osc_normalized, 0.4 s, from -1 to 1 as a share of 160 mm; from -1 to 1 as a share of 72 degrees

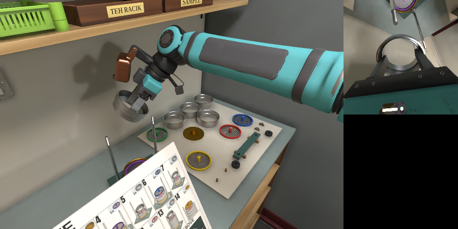R 765 247 1093, 27 59 -76, -91 41 -1, 72. Base. Camera 252 413 1407, 71 -43 -56, -54 -84 -3

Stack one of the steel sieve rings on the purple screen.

[-0.091, 0.123, -0.405, -0.157, 0.079, -0.077, -0.53, 0.000, 0.000, 0.000]
